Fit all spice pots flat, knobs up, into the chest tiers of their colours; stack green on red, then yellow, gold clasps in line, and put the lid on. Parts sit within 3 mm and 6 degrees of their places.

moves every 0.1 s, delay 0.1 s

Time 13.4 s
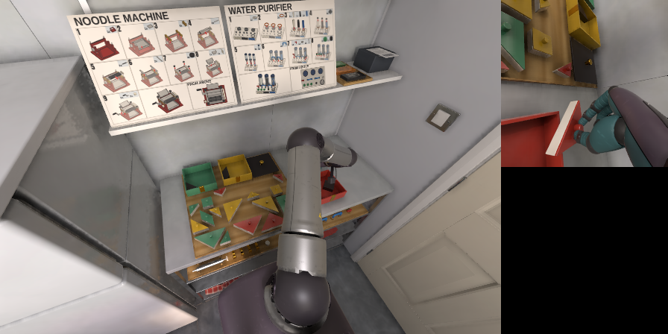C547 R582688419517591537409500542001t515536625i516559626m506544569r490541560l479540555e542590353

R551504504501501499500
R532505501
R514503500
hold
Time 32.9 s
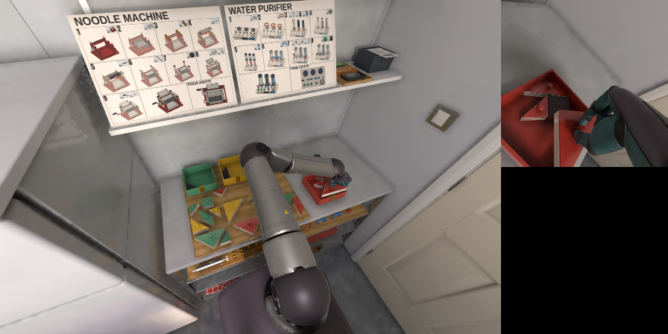C547 R604691395500600500583500556001t515535624i516558626m506544569r490541561l479540555e505603355

R499501500500500499500
R498504501500500497500
R498508501
R499511500
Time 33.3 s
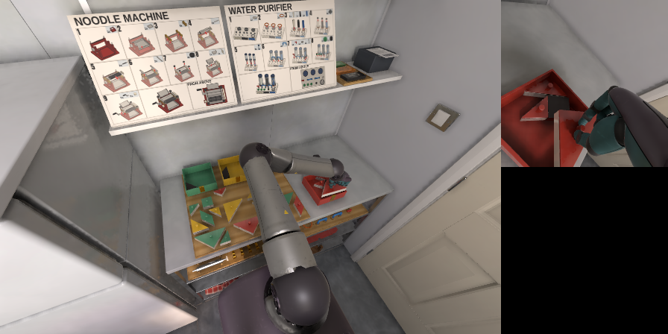C547 R604691395501600500583500556001t515535624i516558626m506544569r490541561l479540555e504604355

R500515498
R500517497500500500500
R500518497
R500517498
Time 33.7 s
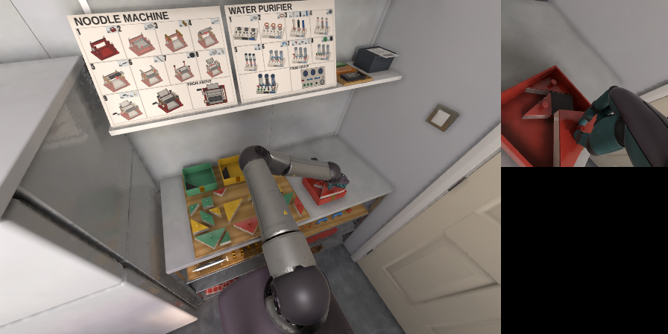C547 R603696395503600499583498556001t515535624i516558626m506544569r490541561l479540555e504607355

R500517498
R501516499
R501513499
R501509499e502511501
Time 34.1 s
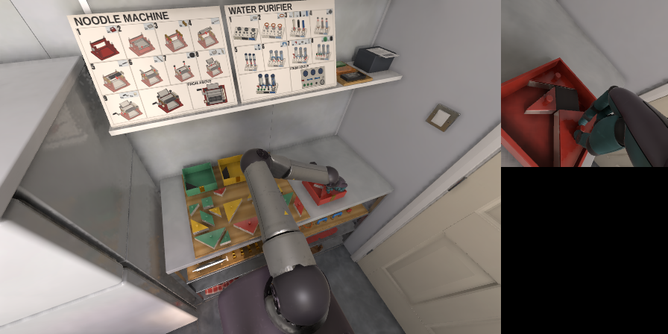C547 R603703395503600499583498556001t515535624i516558626m506544569r490541561l479540555e505611356

R500505499
R500502499
hold
hold
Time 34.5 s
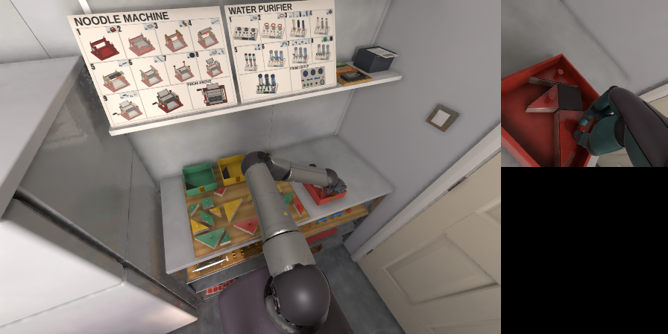C547 R604705395503600499583498556001t515535624i516558626m506544569r490541561l479540555e506614356

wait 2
R500500499t500503499i500496498m500500499
Rt500501500i500499500
Rt500499500i500501500m500500501
R500499499t500497500i500504500m500500501
R500494499t500495500i499505500
